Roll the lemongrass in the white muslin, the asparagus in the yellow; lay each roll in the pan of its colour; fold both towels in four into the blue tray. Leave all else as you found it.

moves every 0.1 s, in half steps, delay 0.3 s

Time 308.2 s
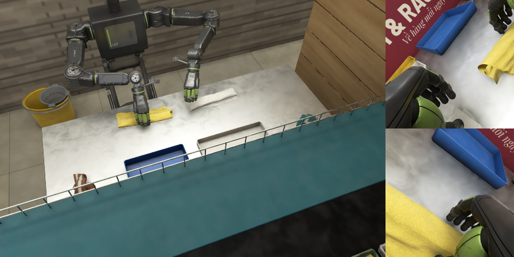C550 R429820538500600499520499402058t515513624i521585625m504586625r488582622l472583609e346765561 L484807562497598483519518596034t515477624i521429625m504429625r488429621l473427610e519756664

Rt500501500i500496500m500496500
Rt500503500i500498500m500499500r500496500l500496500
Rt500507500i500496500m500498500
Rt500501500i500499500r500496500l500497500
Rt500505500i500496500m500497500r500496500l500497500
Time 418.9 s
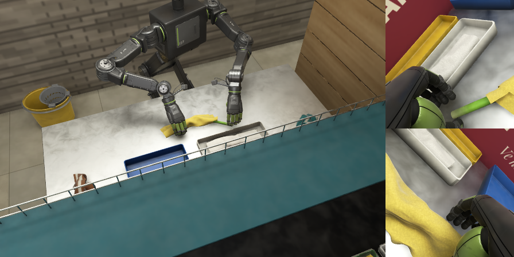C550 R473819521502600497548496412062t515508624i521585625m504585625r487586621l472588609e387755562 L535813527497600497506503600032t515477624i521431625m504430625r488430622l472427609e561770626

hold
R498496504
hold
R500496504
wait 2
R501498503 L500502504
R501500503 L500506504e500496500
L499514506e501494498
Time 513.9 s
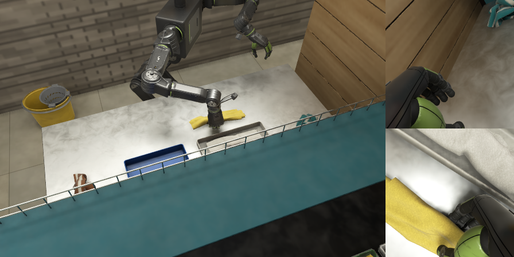C550 R520816533494573568524567430028t515526624i520570625m504569626r487568622l473570610e443753536 L586789621516598493411518542041t515481624i521425625m504425625r488425621l473423610e580750710

R500472500471498496500t500495500i500503500m500504500r500504500l500505500
R499468502469496495500
R501468503469496495500t500495500i500504500m500504500r500505500l500505500
R500468504469498495500
R498466508469498495500t501495500i500504500m500504500r500505500l500504500
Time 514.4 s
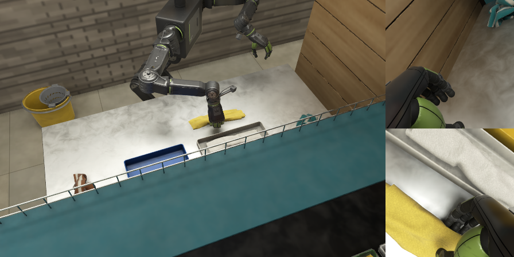C550 R521813531495586551527550418038t515521624i521574625m504573625r487573622l473575609e440753537 L586789621516598493411518542041t515481624i521425625m504425625r488425621l473423610e580750710

R495466513470498493500
R494466520470498493500t500496500i500504500m500504500r500504500l500504500
R493468521471500494500
R493472521475500496500t500497500i500503500m500503500r500502500l500502500
R494478520479500496500
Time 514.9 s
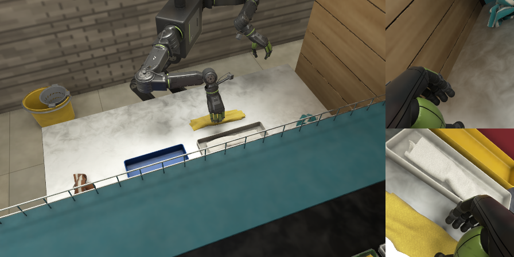C550 R521805532499597524531523408050t515514624i521579625m504579625r487580622l473582609e436754538 L586789621516598493411518542041t515481624i521425625m504425625r488425621l473423610e580750710

R496484516486500497500
R497490510492500498500
hold
hold
hold
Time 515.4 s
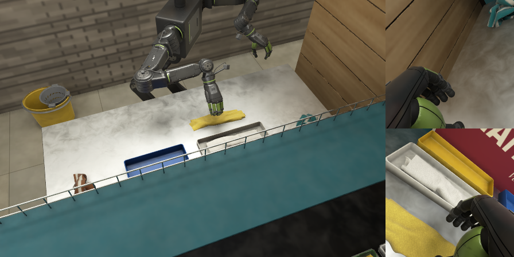C550 R520799535504600503532501405057t515511624i521583625m504583625r487583622l473585609e436754538 L586789621516598493411518542041t515481624i521425625m504425625r488425621l473423610e580750709

R499508502
R503520499501502503500t500501500i500499500m500499500
R509532496501504503500
R513542493502504501500t500502500l500499500
R513548493502506501500t500501500
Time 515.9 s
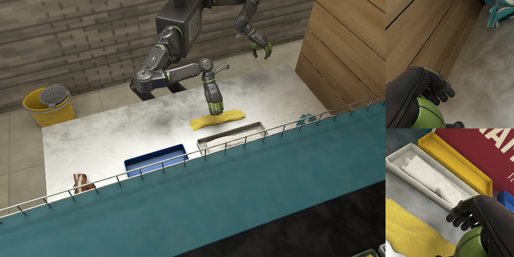C550 R520801535503600502531501405057t515511624i521583625m504583625r487583622l473585609e436754538 L586789621516598493411518542041t515481624i521425625m504425625r488425621l473423610e580750709

R510546494
R506538497500502500500
R503532499500502500500
R499528502
R498524504
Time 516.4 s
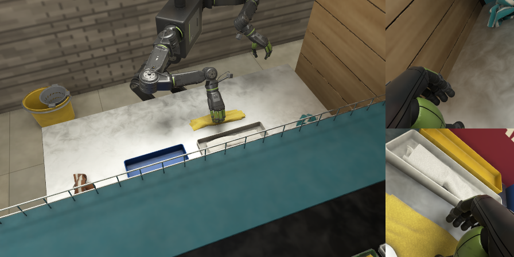C550 R523813533502600503528502404055t515512624i521582625m504582625r487583622l473584609e441754537 L586789621516598493411518542041t515481624i521425625m504425625r488425621l473423610e580750709

R499516502
R499512502
Rt500499500
hold
hold
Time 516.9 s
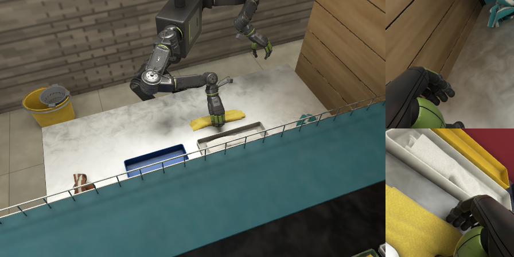C550 R523819533502600503527502404055t515512624i521582625m504582625r487583622l473584609e442755537 L586789621516598493411518542041t515481624i521425625m504425625r488425621l473423610e580750709

hold
R499498502
R499500502
Rt500501500
R498500504
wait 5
Rt500505500i500495500m500495500r500495500l500496500
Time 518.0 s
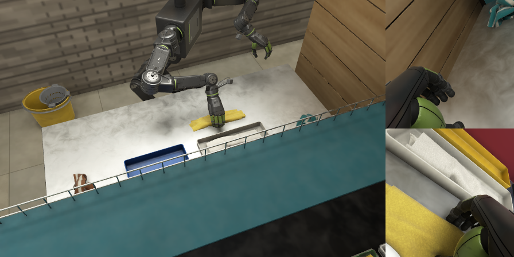C550 R523820533502600502527502404056t515511624i521582625m504582625r487583622l473584609e442755536 L586789621516598493411518542041t515481624i521425625m504425625r488425621l473423610e580750709

R499500502i500498500m500499500r500494500l500495500
Rt500509500i500496500m500497500r500494500l500495500
Rt501512498i500494499m500497499r500495500l499496500
Rt501511498m500496499l499496500
Rt500509499i500494500m500495500r500496500l500496500
Rt500507499i500495500m500496500r500496500l500496500
Rt500506499i500495499m500496500r500496500l500496500
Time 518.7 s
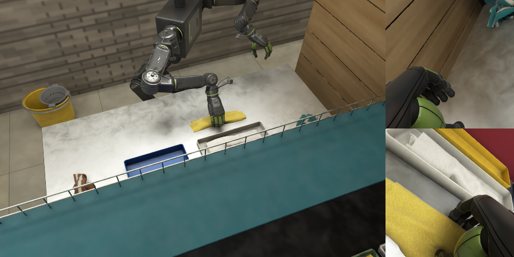C550 R523820533502600503527502404039t516523623i521575625m504577624r487575622l472577609e443755536 L586789621516598493411518542041t515481624i521425625m504425625r488425621l473423610e580750709

Rt500507499i500494499m500496500r500496500l500496500
hold
Ri500495500m500497500r500497500l500498500
Rt500507499i500495500m500497500r500497500l500497500
Rt500508499
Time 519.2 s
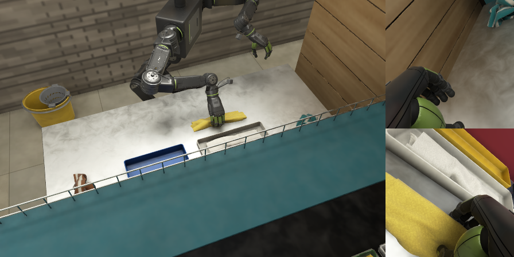C550 R523820533502600503527502404030t516527623i521571625m504571625r487570622l472571609e443755536 L586789621516598493411518542041t515481624i521425625m504425625r488425621l473423610e580750709

Ri500495499m500498500r500497500l500497500
Rt500509498i500494499m500497500r500497500l500497500
Rt500510498r500497500
hold
Ri500495499m500498499r501498499l500498500
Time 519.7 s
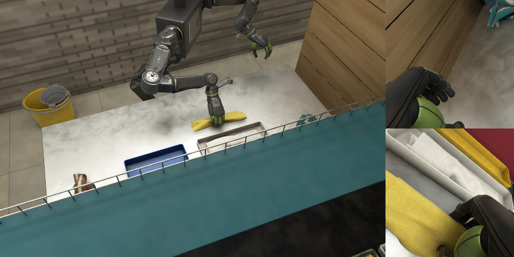C550 R523820533502600503527502404027t516527624i521569625m504569625r487567622l472568609e442755536 L586789621516598493411518542041t515481624i521425625m504425625r488425621l473423610e580750709

Rr501498499
R499498502t501510498i500495499r500498500
Ri500495499m500498500r500498500
R499498502
R499494502i500495499l500499500
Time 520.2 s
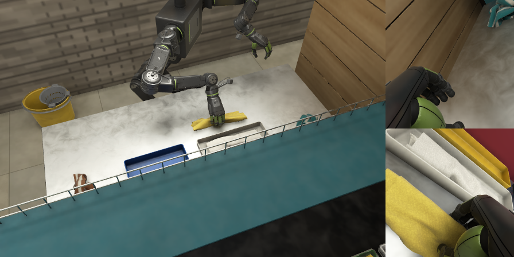C550 R523820533502600503527502404023t515529624i521567625m504566624r488565622l472565609e442755536 L586789621516598493411518542041t515481624i521425625m504425625r488425621l473423610e580750709

R499490502t500508498m500498500r500498500
R499486502499500497500i500496499r500498500l500499500
R500480500500500496500t500505499i500496500m500498500r500498500l500499500
R501476498499500493500t500505499l500498500
R501474498499498493500t500506499i500495500m500498500r500498500
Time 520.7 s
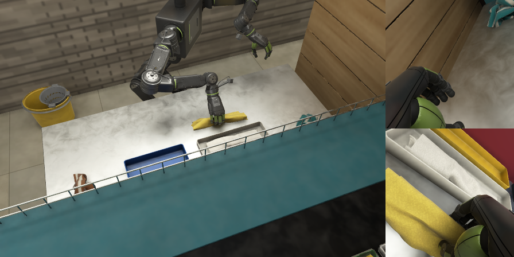C550 R523818533503600503527502404015t516535623i521564624m504564624r488562622l472564609e442755537 L586789621516598493411518542041t515481624i521425625m504425625r488425621l473423610e580750709

R500474496499498493500i500495499r500498500l500498500
R500474496500498491500t500507498i500494498m500497499r500497500l500498500
R502478496t501508498l500498500
R501482498500500496500
R501490498500500496500m500498500
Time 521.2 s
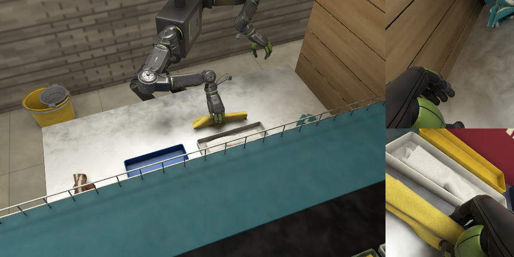C550 R524813531508600503528500404014t516534623i521564625m504563625r488561622l472562609e439755537 L586789621516598493411518542041t515481624i521425625m504425625r488425621l473423610e580750709

R499494502
hold
Ri500494499r500498499l500499500
hold
R499498502
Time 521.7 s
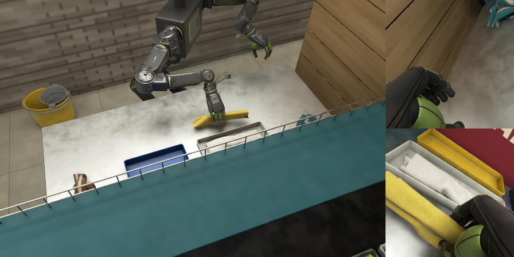C550 R524811531512599503529500404013t516535623i521563625m504562625r488559622l472560609e436755538 L586789621516598493411518542041t515481624i521425625m504425625r488425621l473423610e580750709

Rt500509497i499493498m500498499r500498500
hold
hold
hold
hold
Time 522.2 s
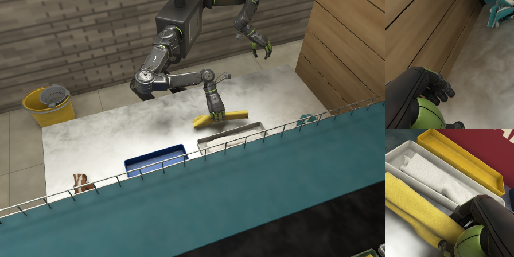C550 R524811530512599503529500404013t516534624i521563625m504561625r487558622l472559609e436755538 L586789621516598493411518542041t515481624i521425625m504425625r488425621l473423610e580750709

hold
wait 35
R502484496498498499500
R506472489499496497500
R508460480499492497500
R511454474497490496500
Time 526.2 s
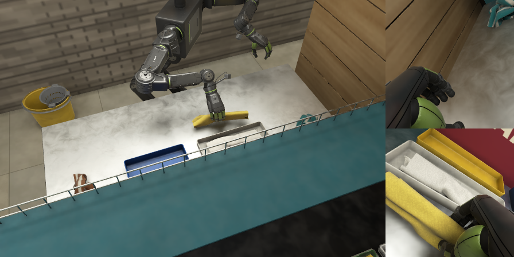C550 R524811530512599503529500404013t516534623i520563625m504561624r487558622l472559609e436755538 L586789621516598493411518542041t515481624i521425625m504425625r488425621l473423610e580750709

R516452461497490494500
R521460450498492495500
R523472442497496496500
R525484439
R524492436
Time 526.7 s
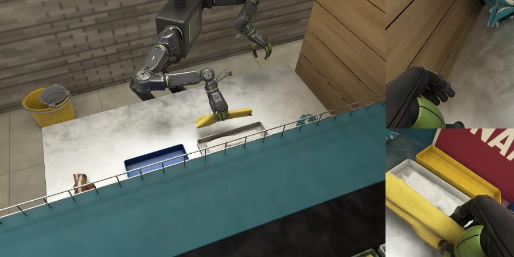C550 R529800521515599503536497407013t516534623i520563625m504561624r487558622l472559609e435754539 L586789621516598493411518542041t515481624i521425625m504425625r488425621l473423610e580750709

R524494433498498499500
R523494435
R523492435
R524492436496500498500
R524494436
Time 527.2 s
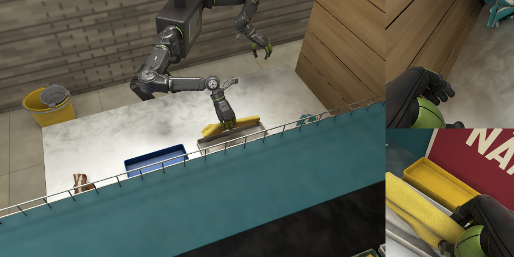C550 R535798502516599502538496408013t516534623i520563625m504561624r487558622l472559609e442753537 L586789621516598493411518542041t515481624i521425625m504425625r488425621l473423610e580750710

R523494435e540488496
R522494437498500499500
R523494438
R522504441
R520512445500500500500
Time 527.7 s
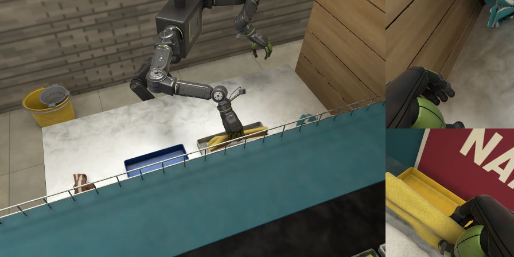C550 R541797486516599501538495408013t516534623i520563625m504561624r487558622l472559609e450751535 L586789621516598493411518542041t515481624i521425625m504425625r488425621l473423610e580750710

R516522452502500501500
R513528462502500501500
R511532470504500502500
R509536473504500502500
R508536475504500502500
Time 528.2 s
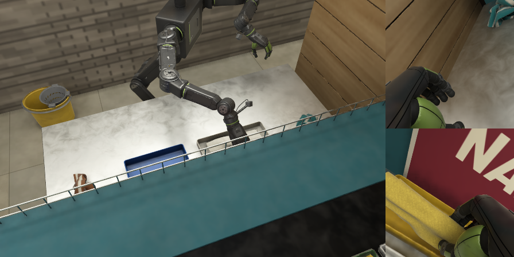C550 R547801471516599502538496408013t516534623i520563625m504561624r487558622l472559609e464751535 L586789621516598493411518542041t515481624i521425625m504425625r488425621l473423610e580750710

R506532480504500502500
R505526487
R503522490501500503500
R502516492
R501512494
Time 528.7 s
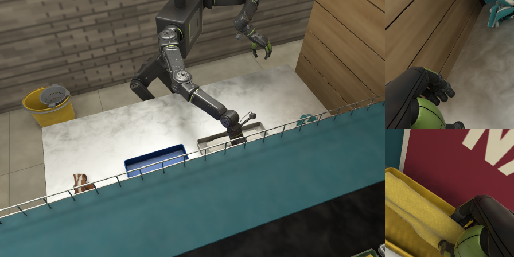C550 R549811463514599507539501408013t516534623i520563625m504561624r487558622l472559609e478755537 L586789621516598493411518542041t515481624i521425625m504425625r488425621l473423610e580750710

R499508497499502502500
R499502502
R500498504
hold
hold
